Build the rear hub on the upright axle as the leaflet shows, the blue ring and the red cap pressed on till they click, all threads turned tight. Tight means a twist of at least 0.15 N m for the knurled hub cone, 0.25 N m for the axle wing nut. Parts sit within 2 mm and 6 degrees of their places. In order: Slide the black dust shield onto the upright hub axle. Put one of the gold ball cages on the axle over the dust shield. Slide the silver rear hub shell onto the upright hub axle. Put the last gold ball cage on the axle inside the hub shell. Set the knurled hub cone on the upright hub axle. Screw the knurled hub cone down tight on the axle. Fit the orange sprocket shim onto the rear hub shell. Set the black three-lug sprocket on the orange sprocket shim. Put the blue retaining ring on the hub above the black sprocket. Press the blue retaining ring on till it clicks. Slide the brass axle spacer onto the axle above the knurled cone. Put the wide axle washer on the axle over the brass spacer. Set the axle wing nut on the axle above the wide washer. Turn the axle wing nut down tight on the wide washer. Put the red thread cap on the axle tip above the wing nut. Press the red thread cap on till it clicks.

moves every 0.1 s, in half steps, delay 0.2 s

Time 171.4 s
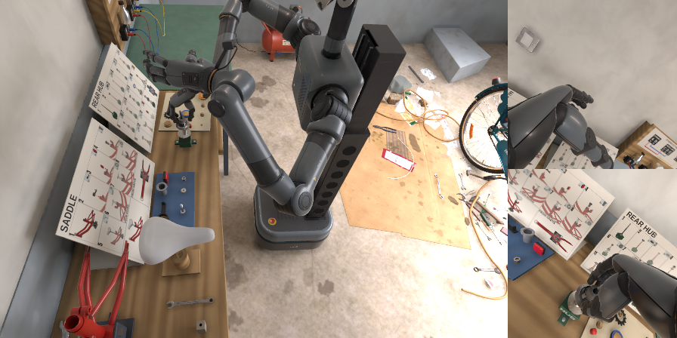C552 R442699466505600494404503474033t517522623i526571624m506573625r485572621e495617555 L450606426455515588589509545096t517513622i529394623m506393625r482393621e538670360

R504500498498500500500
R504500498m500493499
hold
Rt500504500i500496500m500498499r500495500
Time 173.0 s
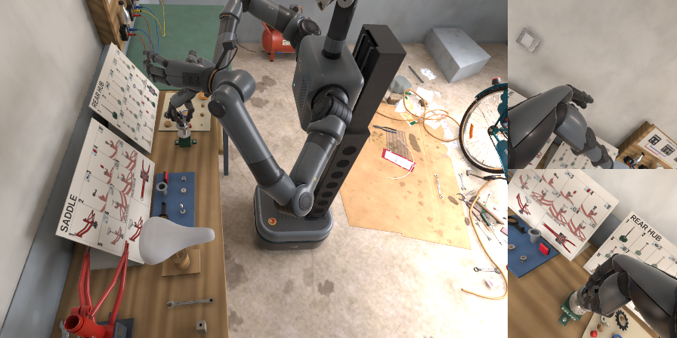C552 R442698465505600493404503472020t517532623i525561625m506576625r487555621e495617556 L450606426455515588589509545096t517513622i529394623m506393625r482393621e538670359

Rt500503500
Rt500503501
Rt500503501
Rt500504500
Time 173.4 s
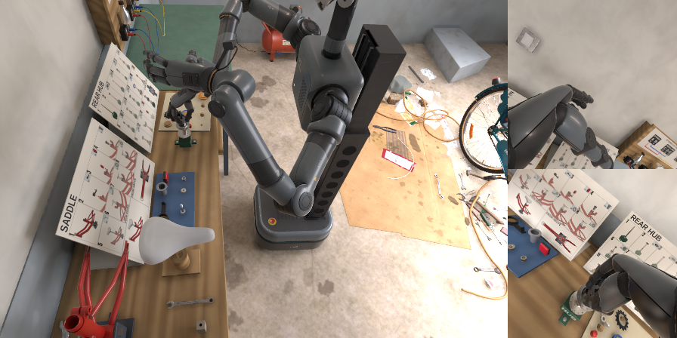C552 R442699465505600493404503472017t517536623i525562625m506576625r487552621e495617556 L450606426455515588589509545096t517513622i529394623m506393625r482393621e538670359

Rt500506500
Rt500505498i500496499r499511500
Rt501514494i499490497m500495499
Rt503524488i499484494m500491498
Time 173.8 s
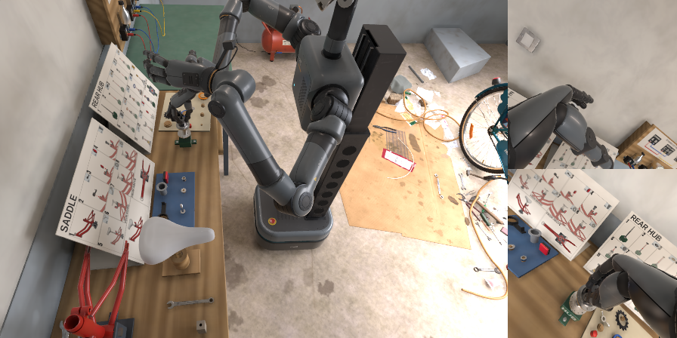C552 R442699465505600493404503472013t517540624i525562625m506576625r487554621e495617556 L450606426455515588589509545096t517513622i529394623m506393625r482393621e538670360

Rt504529485i499482493m500489497
Rt504528485i499489495m500487496
Rt504526486i499491496
hold
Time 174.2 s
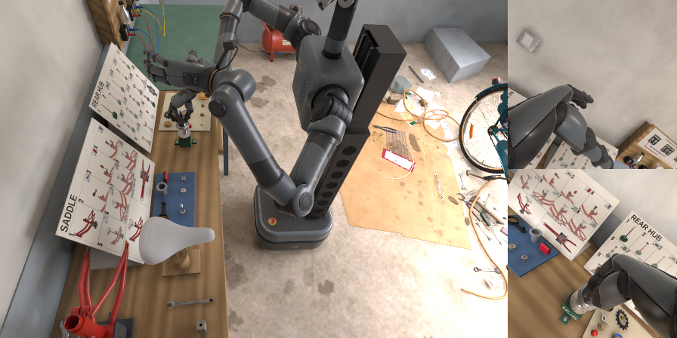C552 R443699465505600493404502472004t517543622i524551621m506577625r486563621e495617556 L451605426455515588589509545096t517513622i529394623m506393625r482393621e538670360

hold
R496498502500512500500t505527486r500499500e499492490
R494498502500524500500m500486496
R494498502500528500500
R494498502500530500500t506529485
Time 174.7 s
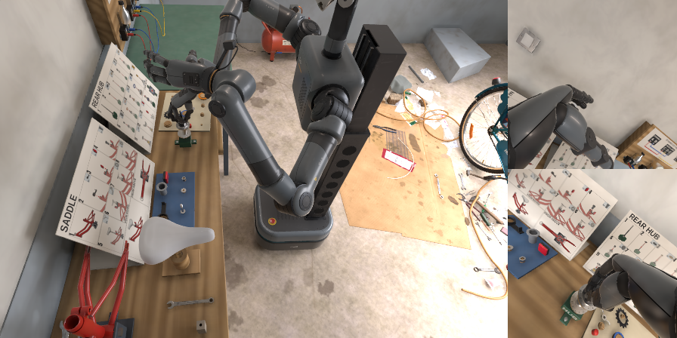C552 R443699465504600492402502480004t516543622i524551622m506576625r486562621e495616554 L451605425454515588589509545096t517513622i529394623m506393625r482393621e539670359

R492498501500530500500m500487497
R492498503500530500500
R494498506502522500500
R495498508502516500500
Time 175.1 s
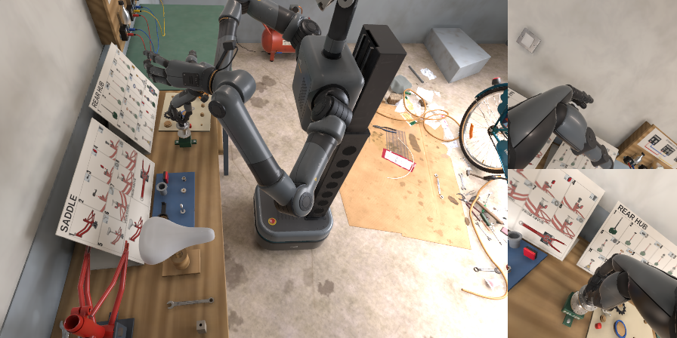C552 R442699464503600491400503500003t516544622i524551622m506576625r486563621e493617550 L450606425454515588589509545096t517513622i529394623m506393625r482393621e539670359

R495498510500514500500i499490495
R495498510500512500500e501494492
R495498510500512500500
R495498510500512500500
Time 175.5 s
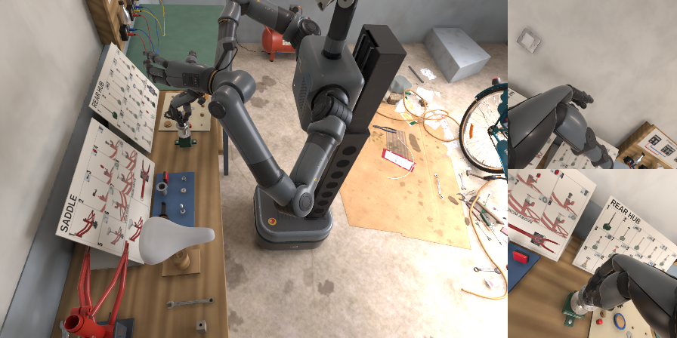C552 R442699464502600491400503508003t515544622i524551622m506576625r486564622e492617548 L450606425454515588589509545096t517513622i529394623m506393625r482393621e539670359

R495498510502514500500t506528485
R495500510502514500500
R495498508500514500500m500486496
R495498510500514500500
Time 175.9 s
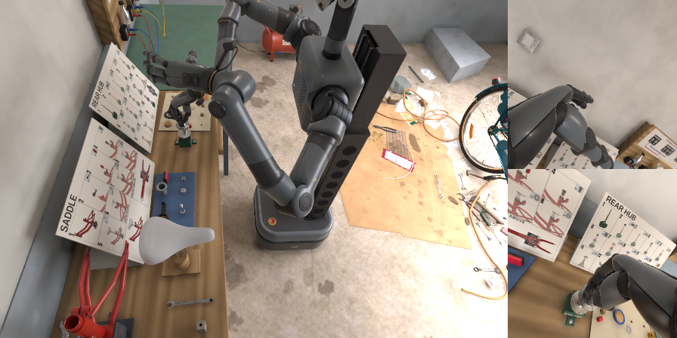C552 R442699464502600492401503516003t515544622i524550621m506577625r486564622e492616546 L450606425454515588589509545096t517513622i529394623m506393625r482393621e538670359

R495500510500514500500r500497499
R495500510502516500500
R493498508502526500500
R493498508500534500500
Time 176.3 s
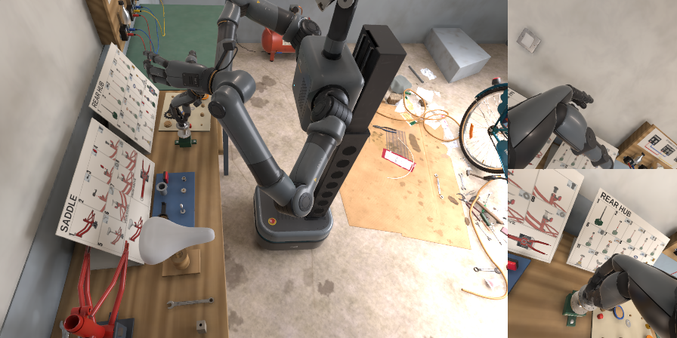C552 R442699463501600491403503524003t515544622i524550621m506577625r486564622e491617544 L450606425454515588589509545096t517513622i529394623m506393625r482393621e538670359

R493498508500528500500r500499500e498496480
R495498510500520500500
R495498510502516502500
R495498510502516500500t508528485
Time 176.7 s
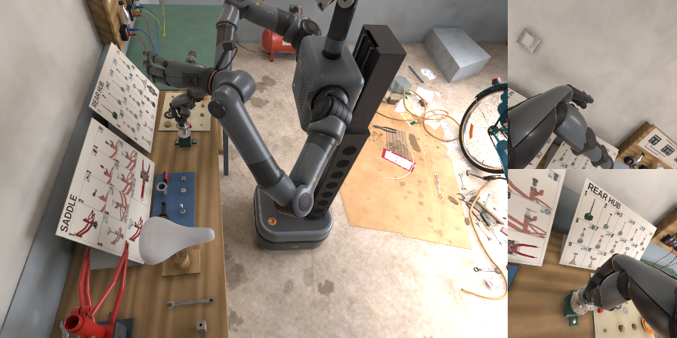C552 R441699463500600491409503541003t514544622i524550621m506577625r486563621e491617539 L450606425455515588589509545096t517513622i529394623m506393625r482393621e538670360

R495498510500516500500
R495498510500516500500
R495498510500524500500
R493498510500534500500
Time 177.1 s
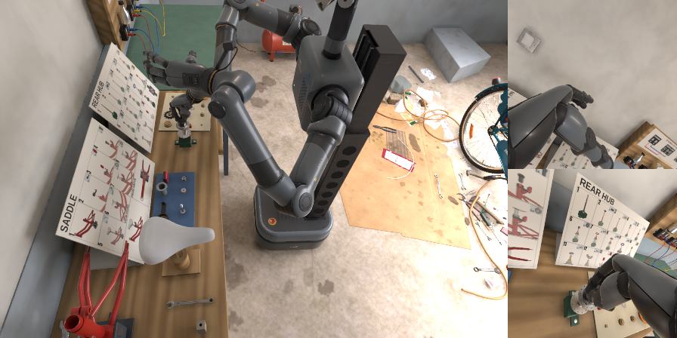C552 R441699463499600491413503550003t515543622i524550621m506577625r486563621e490617537 L450606425455515588589509545096t517513622i529394623m506393625r482393621e538670359

R493498510502540500500
R493498510502540500500
R497498512502530500500t506529484e500500476
R501498510500520500500
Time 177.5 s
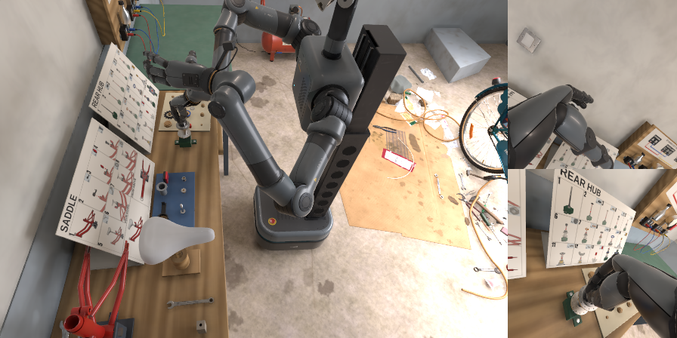C552 R439699463497600492428503570003t515543622i524550621m506576625r486563622e489619531 L450606425454515588589508545096t517513622i529394623m506393625r482393621e538670359

R501498510500516500500r500498499
R501498510502514500500
R501498510502514500500r500493497
R501498512500516500500
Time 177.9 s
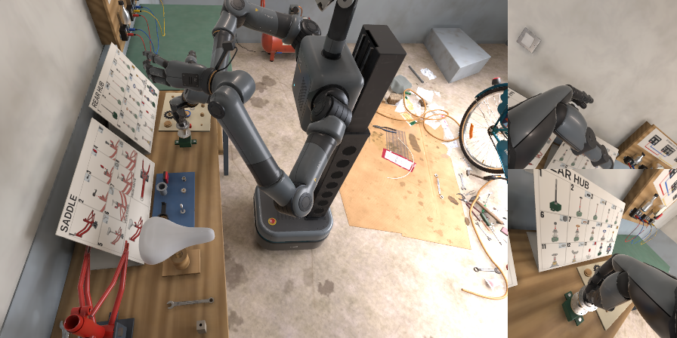C552 R439699463496600492437503577003t514543622i524550621m506576625r486564622e489620527 L450606425454515588589508545096t517513622i529394623m506393625r482393621e538670359

R499498512500526500500r500495498
R499498512500534500500r500499500
R497498512502540500500t507529484
R499498512502538500500t508530484
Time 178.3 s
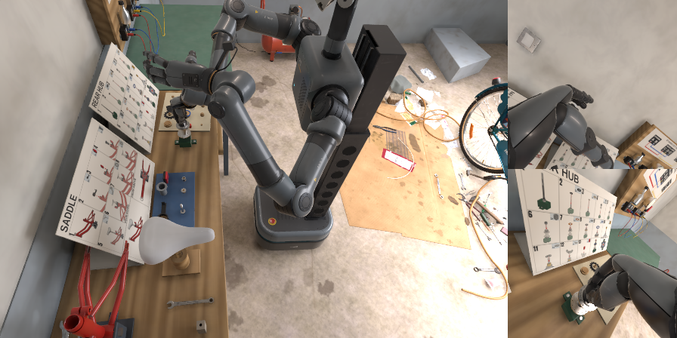C552 R439699463495600493450503587003t514543622i524549621m506577625r486559620e489621524 L450606425454515588589508545096t517513622i529394623m506393625r482393621e539670359

R499498512500530500500r500499500
R501498512500520500500
R501498512500516500500
R499500512502516500500t509530484r500497499
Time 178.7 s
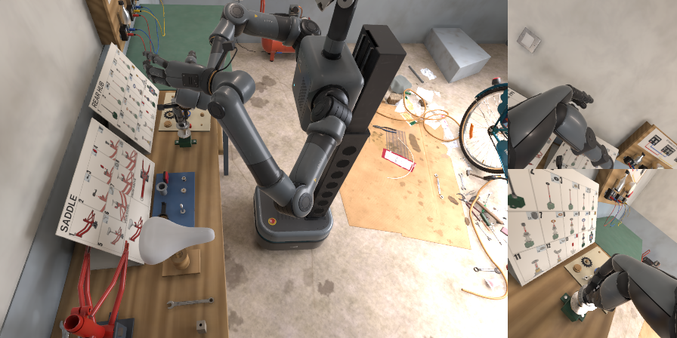C552 R438699463493600494468503595004t513542622i524548620m506577625r486560620e489624520 L450606425454515588589508545096t517513622i529394623m506393625r482393621e538670359

R499500512502516500500
R499498512500516500500r500499500e501500490
R497498512500524500500e503502486
R497498514500534500500r500502501e502510480
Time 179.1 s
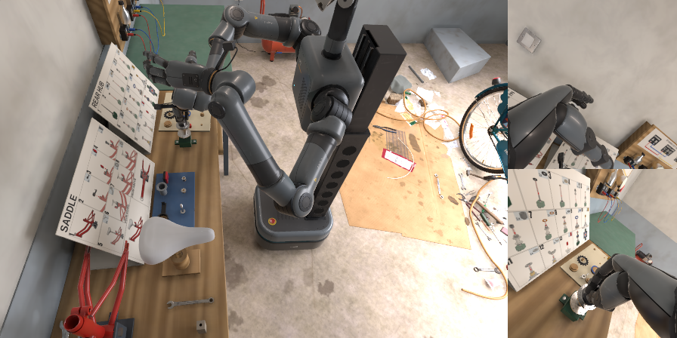C552 R438699464493600495478503598004t513542622i524548620m506577625r486557619e489625518 L450606425454515588589508545096t517513622i529394623m506393625r482393621e539670359

R497498514500538500500e504504474
R501498512500536500500e508494473
R503498512502524500500
R505498510r500499499
